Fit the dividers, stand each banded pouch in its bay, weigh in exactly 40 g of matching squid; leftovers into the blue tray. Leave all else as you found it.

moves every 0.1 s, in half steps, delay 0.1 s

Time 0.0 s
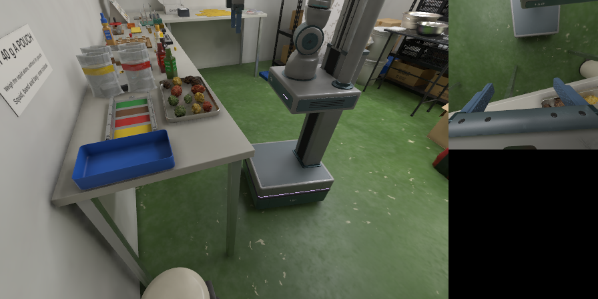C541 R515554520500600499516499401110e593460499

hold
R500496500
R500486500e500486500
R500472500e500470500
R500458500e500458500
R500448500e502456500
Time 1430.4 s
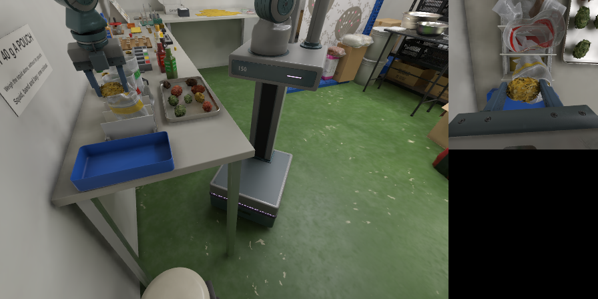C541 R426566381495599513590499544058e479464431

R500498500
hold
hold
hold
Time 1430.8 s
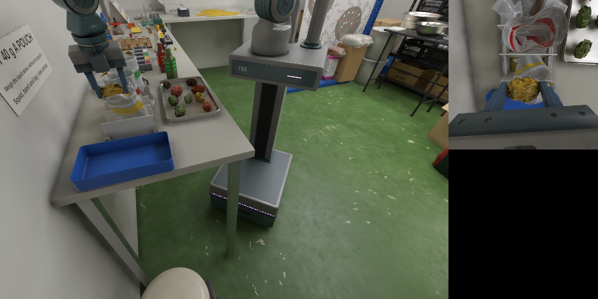C541 R425567381495599513590499544058e479465431

hold
hold
hold
hold
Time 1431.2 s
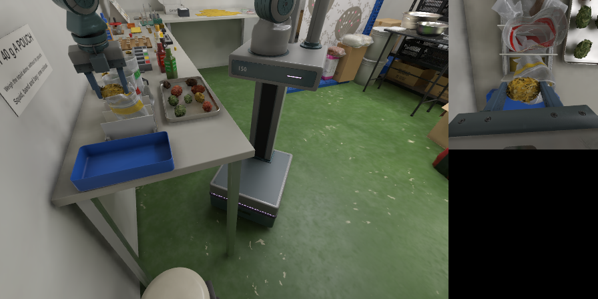C541 R425567381495599513590499544058e479465431

hold
hold
hold
hold
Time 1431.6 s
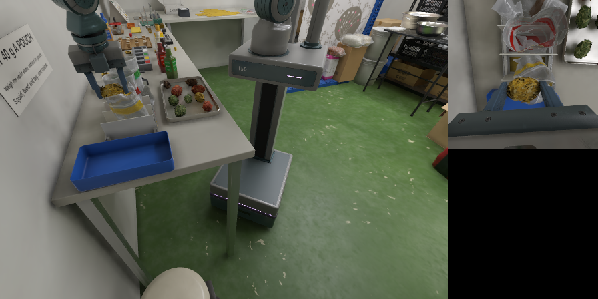C541 R425567381495599513590499544058e479465431

hold
hold
hold
hold
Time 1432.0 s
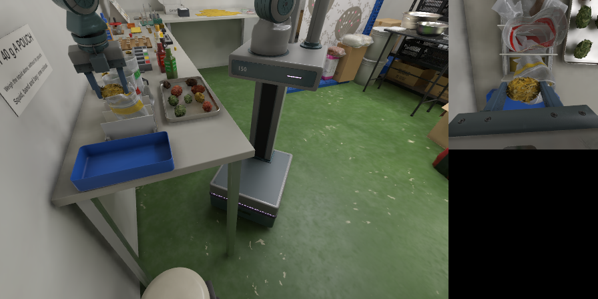C541 R425567381495599513590499544058e479465431

hold
hold
hold
hold
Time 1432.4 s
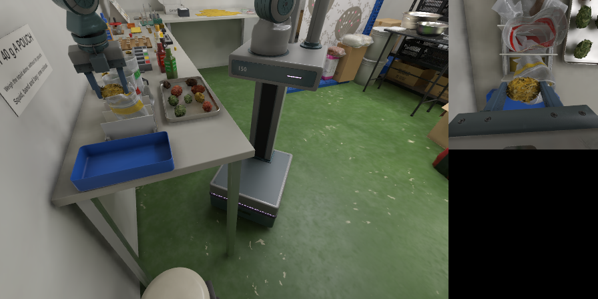C541 R425567381495599513590499544058e479465431

hold
hold
hold
hold
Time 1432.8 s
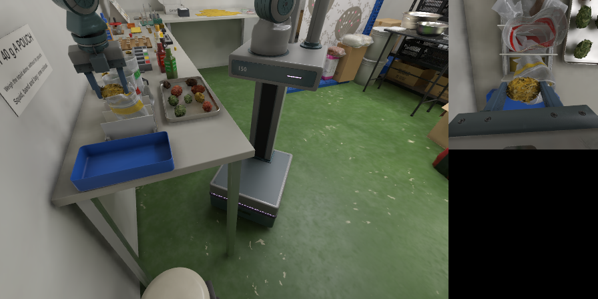C541 R425567381495599513590499544058e479465431

hold
hold
hold
hold
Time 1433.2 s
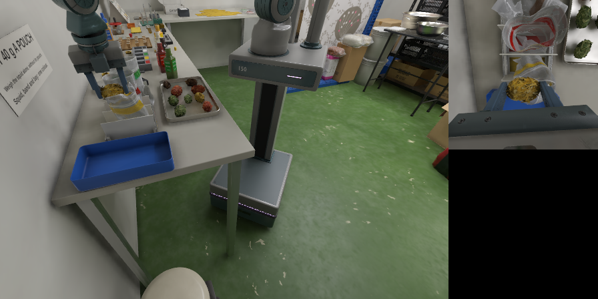C541 R425567381495599513590499544058e479465431

hold
hold
hold
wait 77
R502490499
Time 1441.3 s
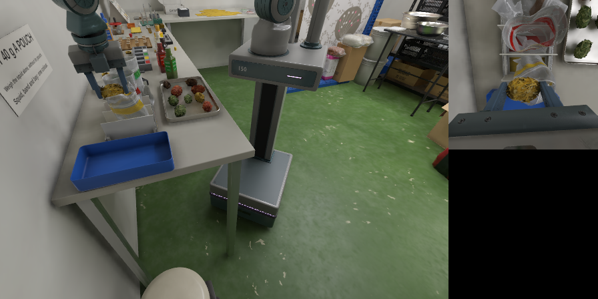C541 R425567381495599513590499544058e479465431

R503482497
R509480492
R514484487
R519488483
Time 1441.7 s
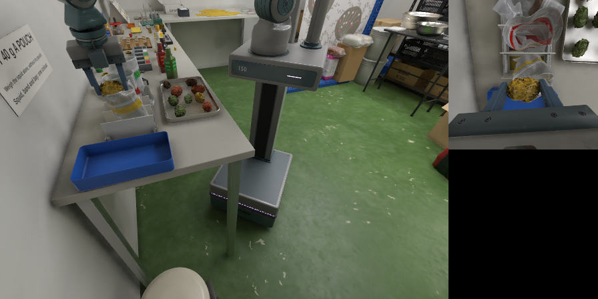C541 R427564380495599513590499544058e480463431

R519488483
R512492488
hold
R500500500
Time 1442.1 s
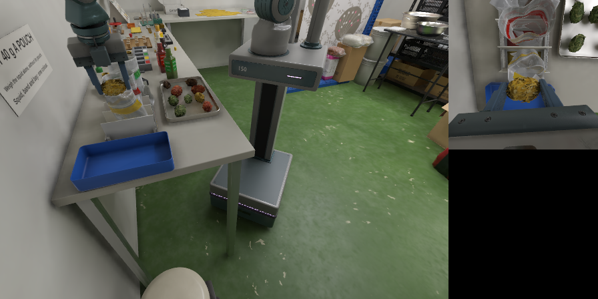C541 R430562378495599513590499544058e482462429

hold
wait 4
R494504507
R488510512
R488520514
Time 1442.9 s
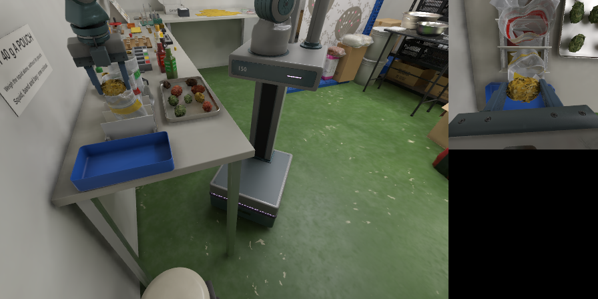C541 R429562378495599513590499544058e482462430

R493524509
R498520505
hold
hold
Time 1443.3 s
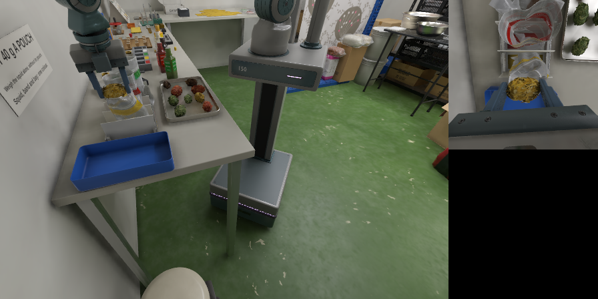C541 R428566380495599513590499544058e480464430

hold
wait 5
R504500500
R507502501500500500509
R505502502
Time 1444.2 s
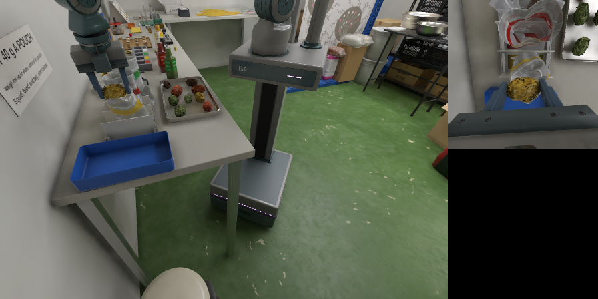C541 R428566380495599513590499543058e480464430

hold
hold
hold
hold
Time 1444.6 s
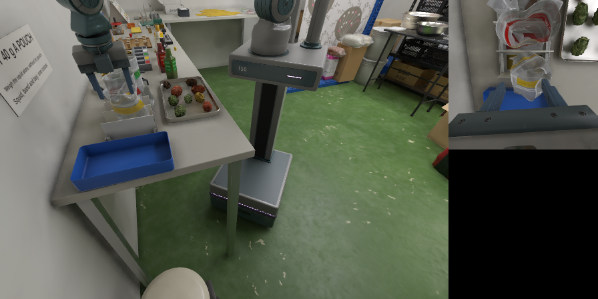C541 R428567380495599513590499543067e480463430

hold
hold
hold
hold
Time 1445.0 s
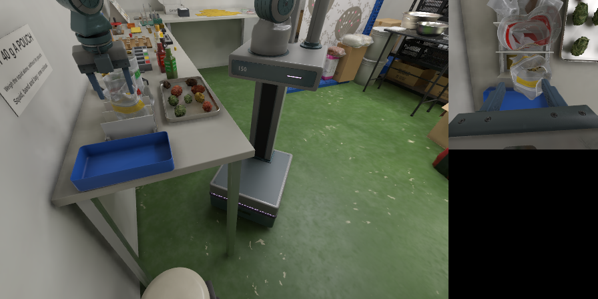C541 R428567380495599513590499544067e480463430

hold
hold
hold
hold
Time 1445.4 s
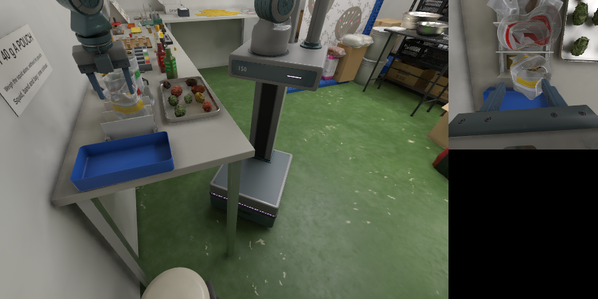C541 R428567380495599513590499544067e480463430

hold
hold
hold
hold
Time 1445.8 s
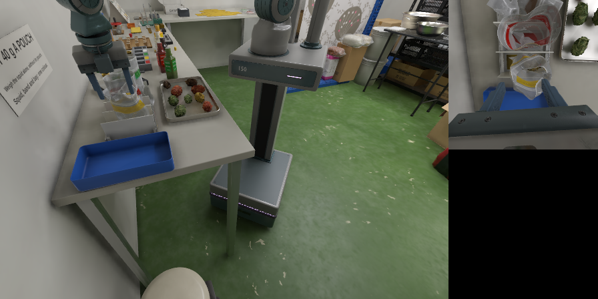C541 R428567380495599513590499544067e480463430

hold
hold
hold
hold
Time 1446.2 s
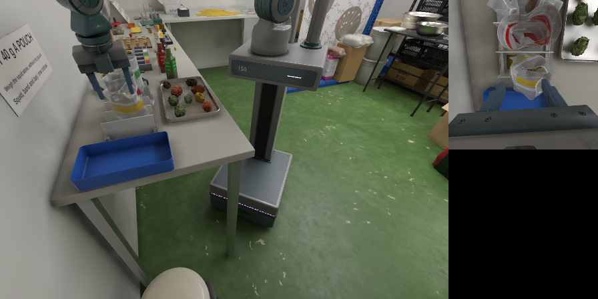C541 R428567380495599513590499544067e480463430

hold
hold
hold
hold
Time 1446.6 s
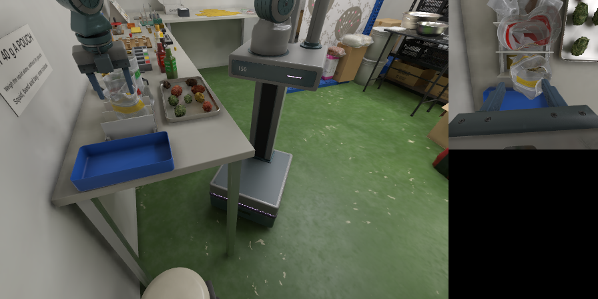C541 R428567380495599513590499544067e480463430

hold
hold
hold
hold
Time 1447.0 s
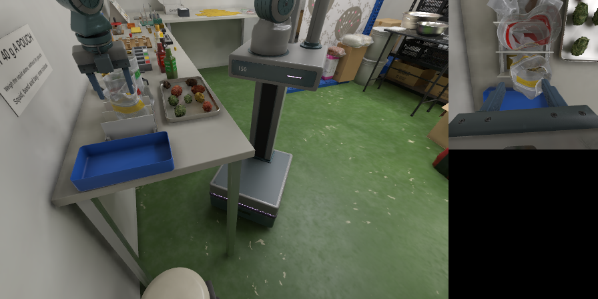C541 R428567380495599513590499544067e480463430

hold
hold
hold
hold
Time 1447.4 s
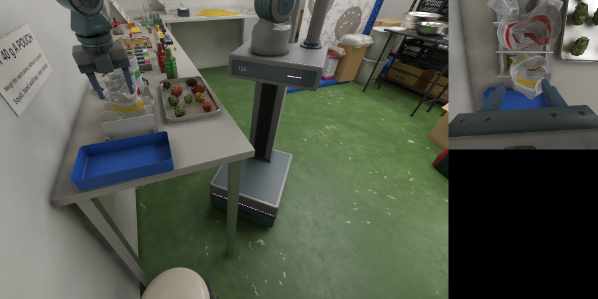C541 R428567380495599513590499544067e480463430

hold
hold
hold
hold
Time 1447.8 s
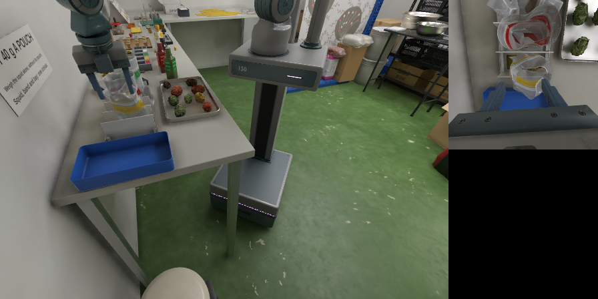C541 R428567380495599513590499544067e480463430

hold
hold
hold
hold
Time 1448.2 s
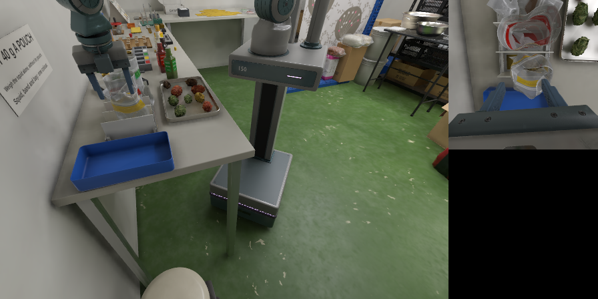C541 R428567380495599513590499544067e480463430

hold
hold
hold
hold
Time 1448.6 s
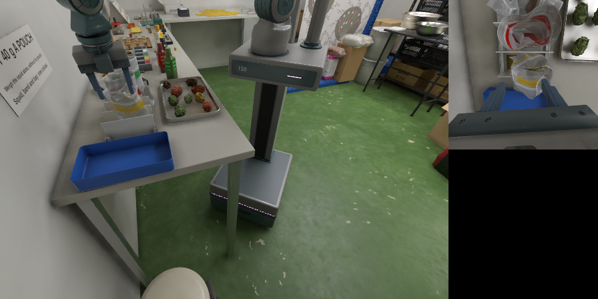C541 R428567380495599513590499544067e480463430

hold
hold
R501480497
R502460495
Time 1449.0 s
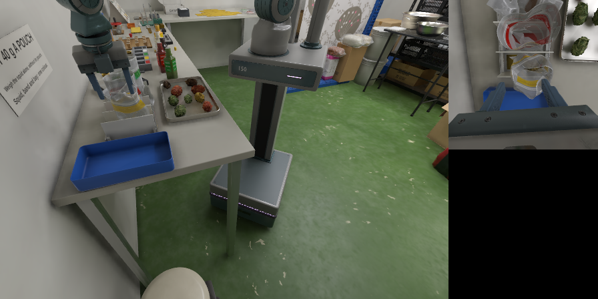C541 R428567380495599513590499543067e480463430

R502448495
R503454497
R501472497
R501488497
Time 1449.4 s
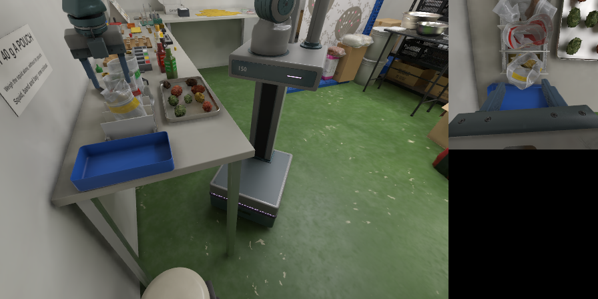C541 R429557379495599513590499544067e483460431

hold
hold
hold
hold
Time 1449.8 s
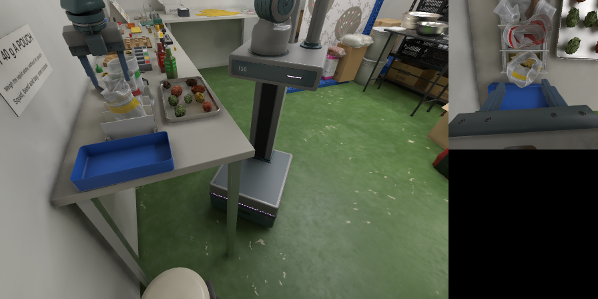C541 R429557379495599513590499544067e483460431

hold
hold
hold
hold
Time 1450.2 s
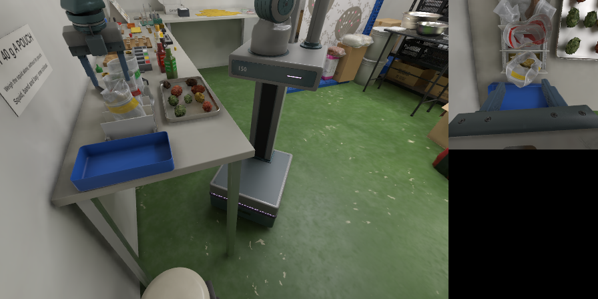C541 R429557379495599513590499544067e483460431

hold
hold
hold
hold
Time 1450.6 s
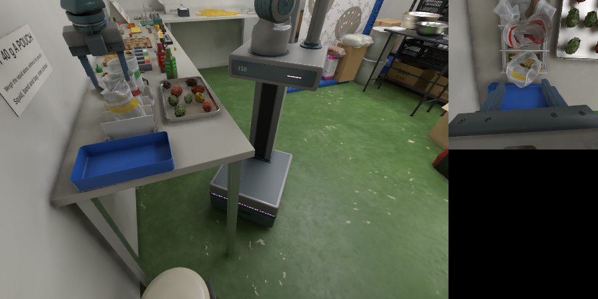C541 R429557379495599513590499544067e483460431

hold
hold
hold
hold
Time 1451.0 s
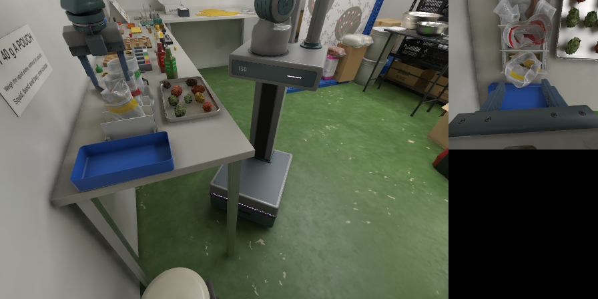C541 R429557379495599513590499544067e483460431

hold
hold
hold
hold
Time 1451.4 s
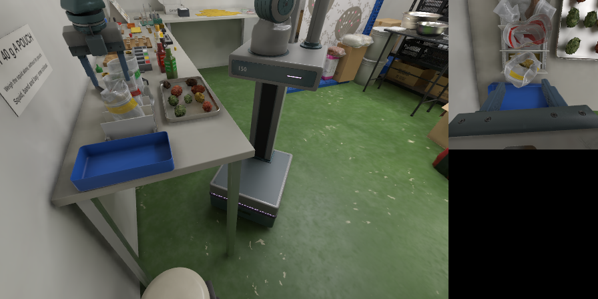C541 R429557379495599513590499544067e483460431

hold
hold
hold
hold
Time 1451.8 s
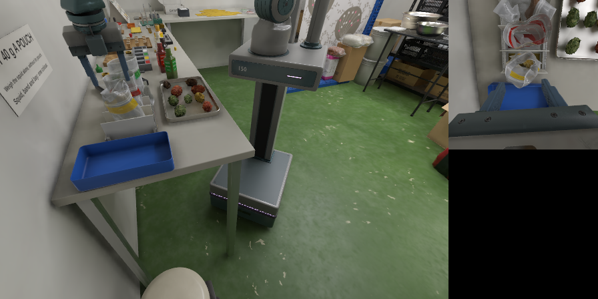C541 R429557379495599513590499544067e483460431

hold
hold
hold
hold
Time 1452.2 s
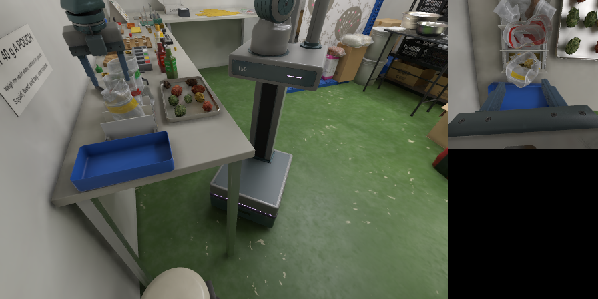C541 R429557379495599513590499544067e483460431

hold
hold
hold
hold
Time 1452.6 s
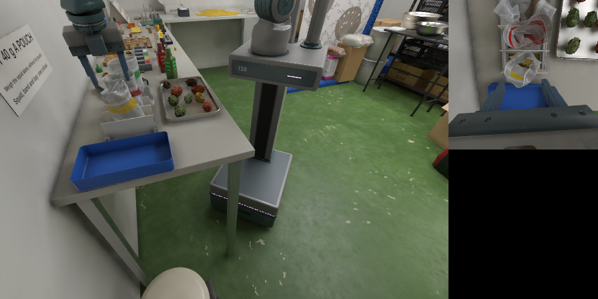C541 R429557379495599513590499544067e483460431

hold
hold
hold
hold
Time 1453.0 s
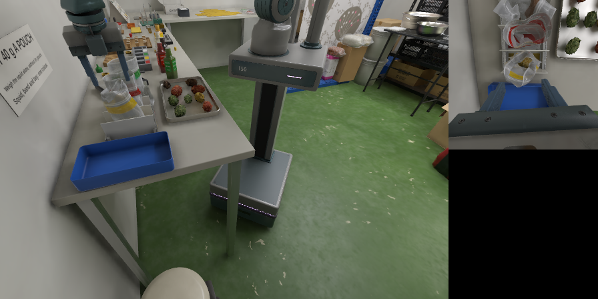C541 R429557379495599513590499544067e483460431

hold
hold
hold
hold
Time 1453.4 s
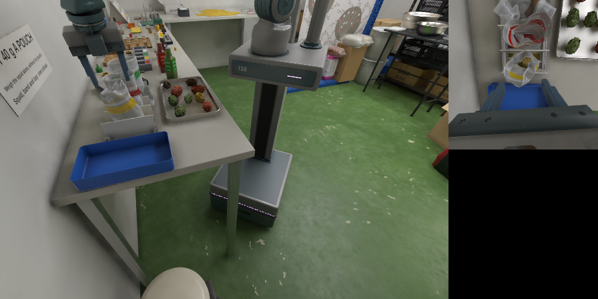C541 R429557379495599513590499544067e483460431

hold
hold
hold
hold
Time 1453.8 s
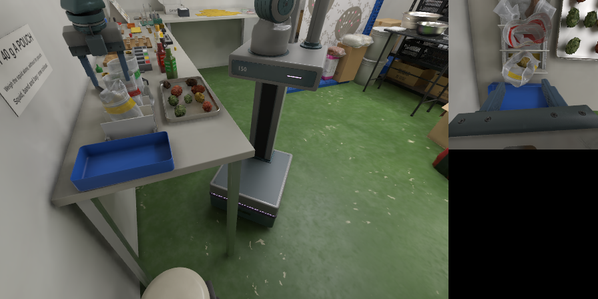C541 R429557379495599513590499544067e483460431

hold
R489494524499514498481
R478488549497528499500
R468486566497536499500
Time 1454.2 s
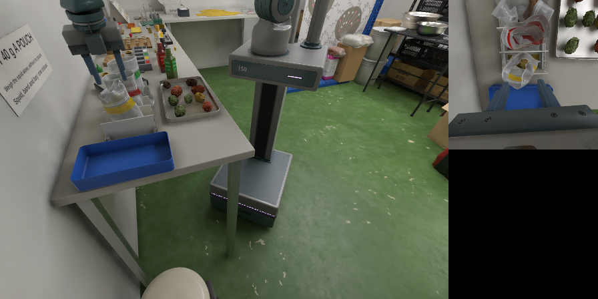C541 R428556382496599513593499538048e483459432

R470490567496538500500
R469494565498540501500
R468496568498540501500
R468498566498540501500
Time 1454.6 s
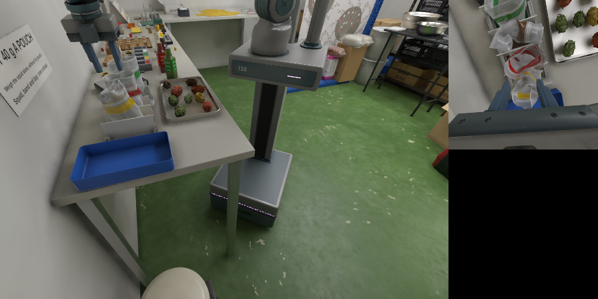C541 R421554395499599512599499512048e482457438

R468498568498540501500
R468498566496540502500
R468498566496538502500
R468500566497538499500
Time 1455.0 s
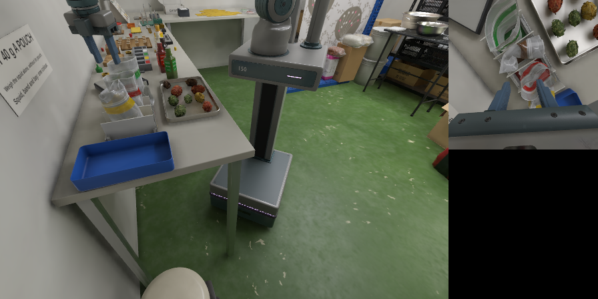C541 R415554409502600510599500483048e480456444

R468500566497540499500
R468500568498540501500
R468498568496540502500
R468498566496538502500
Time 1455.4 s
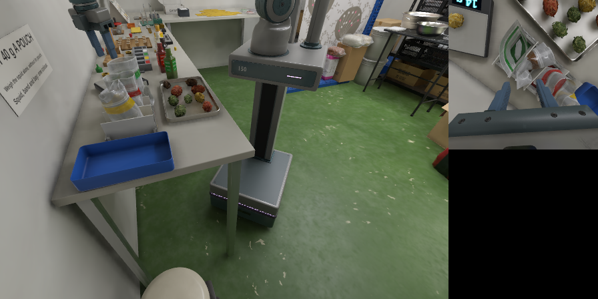C541 R408554423504600507590499457048e478457450

R468500566499538503500
R468502566499540503500
R468500566499540503500
R468504566498540501500
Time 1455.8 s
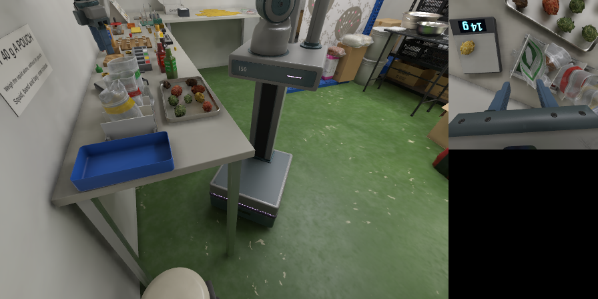C541 R401554436504600504574500433048e476458455

R469508564499538503500
R469518564499538503500
R468528566499540503500
R467544569499540503500
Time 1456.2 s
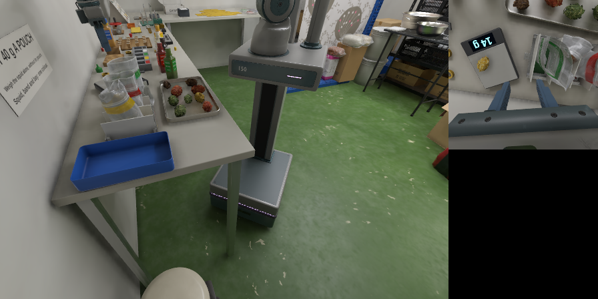C541 R395556449504600502553500415048e472461459

R465556570499540503500
R466564567499538503500
R467566569500540504500
R468568566500540504500
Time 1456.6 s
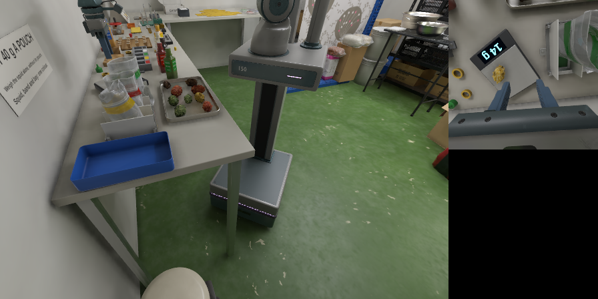C541 R388568463503600501528500404048e466469464

R468566566500538504500
R471560558499534503500
R476548550501528502500
R488528527501516502500
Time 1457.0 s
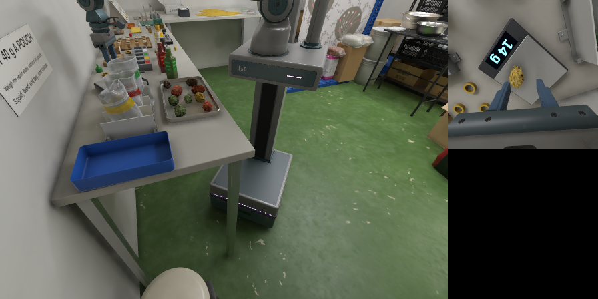C541 R381580476501600500502500400048e460481469

R495510509501506502500
hold
hold
R503524501500502500500
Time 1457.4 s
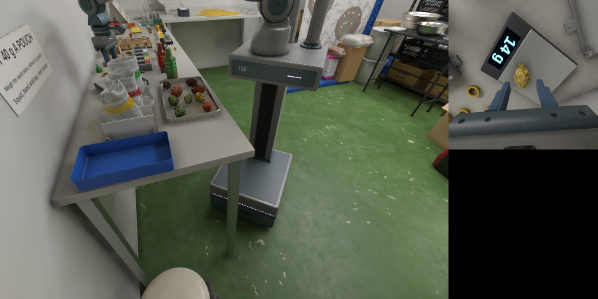C541 R380583478500600500497500400048e458485471

R503548503500504500500
R503562503500506500500
R499554503
R501534502500502500500
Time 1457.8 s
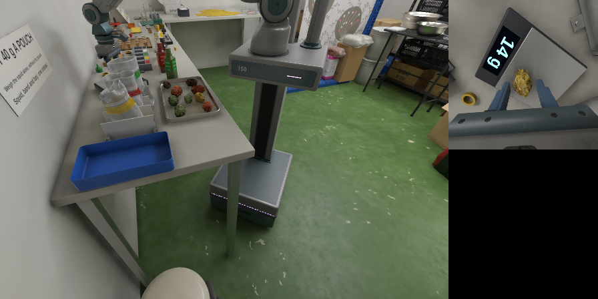C541 R380592479500600500494500400048e456489471

R501512502500502500500
hold
R502498499500500500480
hold
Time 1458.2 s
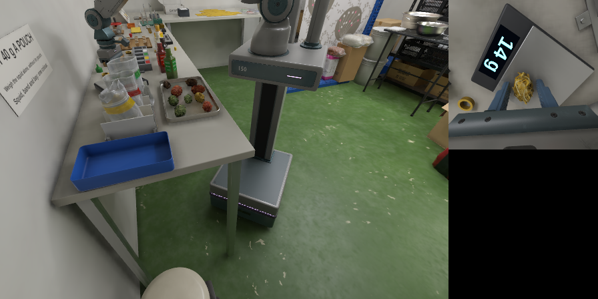C541 R380595479500600500493500400048e456491471

hold
R500500500500500500494
hold
hold
